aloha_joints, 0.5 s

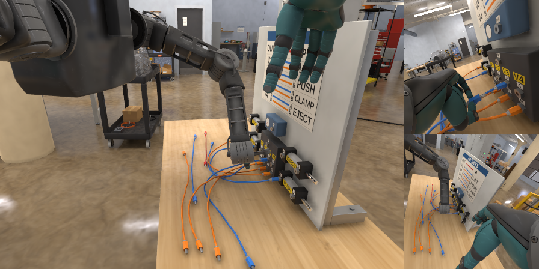R joints 107 62 -94 95 -53 75 148, 512 -244 513, -17 7 -98, 39 92 0, 96, tips 15 -12 123, 21 106 124, 4 106 125, -13 107 122. L joints 69 19 -124 79 -118 107 12, 445 273 81, 18 42 -89, 38 -86 -33, 2, tips 18 -34 106, 19 -58 108, 7 -45 63, -10 -43 56. Torso joints 571. Base. Camera 478 -629 575, -22 90 -38, 97 24 0
[1.210, 0.336, -2.160, 1.378, -2.051, 1.861, 0.207, 0.02, 0.018, -0.034, 0.106, 0.019, -0.058, 0.108, 0.007, -0.045, 0.063, -0.010, -0.043, 0.056, 1.869, 1.086, -1.640, 1.652, -0.924, 1.301, 2.585, 1.00, 0.015, -0.012, 0.123, 0.021, 0.106, 0.124, 0.004, 0.106, 0.125, -0.013, 0.107, 0.122, 0.571, 0.000, 0.000, 0.000]

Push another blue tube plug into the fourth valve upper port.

[1.189, 0.264, -2.183, 1.189, -2.091, 1.785, 0.071, 0.00, 0.020, -0.052, 0.096, 0.022, -0.041, 0.098, 0.007, -0.045, 0.063, -0.010, -0.043, 0.056, 1.869, 1.086, -1.640, 1.652, -0.923, 1.300, 2.585, 1.00, 0.015, -0.012, 0.123, 0.021, 0.106, 0.124, 0.004, 0.106, 0.125, -0.013, 0.107, 0.122, 0.571, 0.000, 0.000, 0.000]
